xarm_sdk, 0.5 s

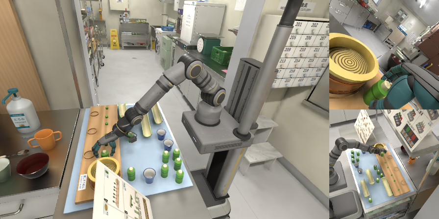R 620 141 66, 18 8 -98, 98 10 19, 46, tips 13 9 105, 18 69 105, 4 68 105. Base. Camera 534 706 651, -25 -81 -54, -97 25 6
arm.set_servo_cartesian([620.4, 141.5, 66.1, 168.9, -3.2, 96.7])
arm.set_gripper_position(490)
arm.move_thumb(12.6, 9.4, 104.6)
arm.move_index(17.5, 68.6, 105.5)
arm.move_middle(3.6, 68.3, 105.3)
base.move(0.0, 0.0, 0.0)

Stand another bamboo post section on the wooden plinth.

arm.set_servo_cartesian([589.9, 155.4, 112.7, 168.7, -3.0, 99.8])
arm.set_gripper_position(498)
arm.move_thumb(12.7, 9.5, 104.6)
arm.move_index(17.3, 68.9, 105.5)
arm.move_middle(3.6, 69.3, 105.3)
base.move(0.2, 0.2, 0.0)
